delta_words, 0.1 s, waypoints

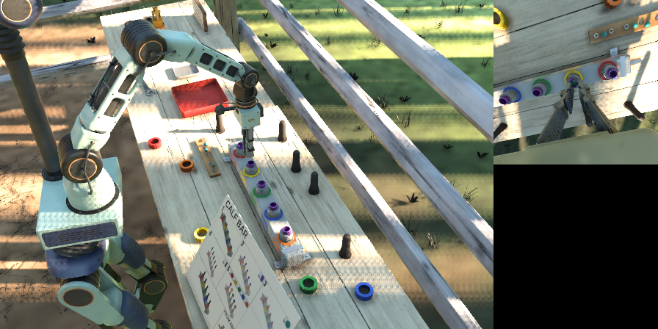R -51 1121 1366, 0 100 0, -33 0 95, 13. Base. Camera 1268, -3 65 76, 100 5 0

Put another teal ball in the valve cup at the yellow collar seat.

R right 13 down 4 near 2 tipaway 0 close 2 B500500500
